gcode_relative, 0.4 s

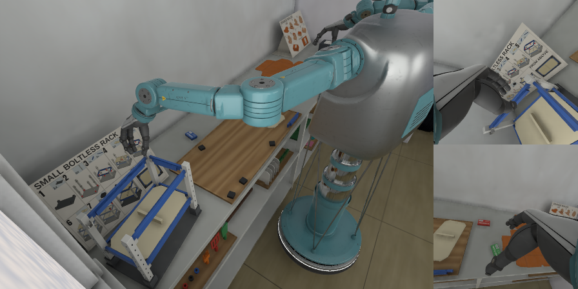R 411 -301 353, 8 39 -92, 99 -15 2, 96, tips 15 -12 123, 21 106 124, 4 106 125. L 311 776 329, -19 20 -96, -89 -45 8, 29, tips 15 -25 124, 21 -69 126, 4 -69 126. Base. Camera -318 897 835, 63 -42 -65, -60 -80 -6

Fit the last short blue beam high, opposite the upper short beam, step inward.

T2 G91 G1 X19.8 Y-92.2 Z-2.5 A-0.9 B2.3 C-0.8 S28.4
